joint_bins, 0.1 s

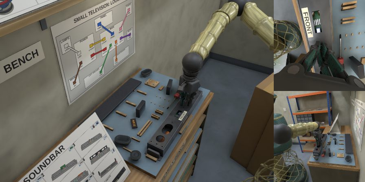R joints 120 56 58 129 99 75 23, 569 -222 88, 0 0 -100, 69 -73 0, 8. Torso joints 570. Base. Camera 631 727 897, 15 -77 -62, -98 -18 -1

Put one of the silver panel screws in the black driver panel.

130 127 126 128 129 126 166 0 128 128 128 128
